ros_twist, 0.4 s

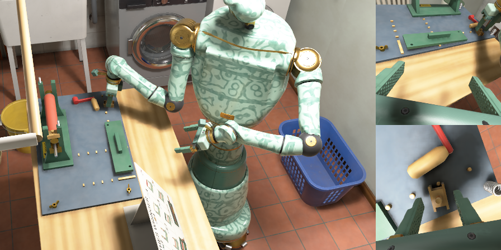R 111 -547 51, 5 -16 -99, -94 -35 1, 51. L 330 -137 173, 0 -85 -53, -100 -1 1, 110. Base. Camera 1549 125 1532, -69 -14 -71, -29 95 9

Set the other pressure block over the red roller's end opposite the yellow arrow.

right_twist: {linear: {x: 0.000, y: 0.002, z: -0.032}, angular: {x: 0.00, y: 0.00, z: 0.00}}
right_gripper: {position: 0.051}
left_twist: {linear: {x: 0.000, y: 0.000, z: 0.000}, angular: {x: 0.00, y: 0.00, z: 0.00}}
left_gripper: {position: 0.110}
cmd_vel: {linear: {x: 0.000, y: 0.000}, angular: {z: 0.000}}
